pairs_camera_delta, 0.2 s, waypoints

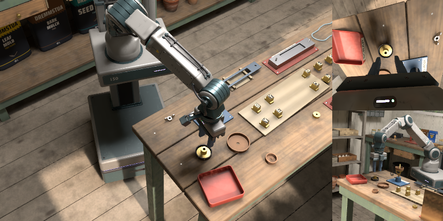R 131 93 1195, -2 62 78, -48 -69 54, 40. Camera 1890, 0 -62 -78

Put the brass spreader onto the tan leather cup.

position x=-2 y=+20 z=+12 rotation rx=-0.3 ry=+0.1 rz=-0.1
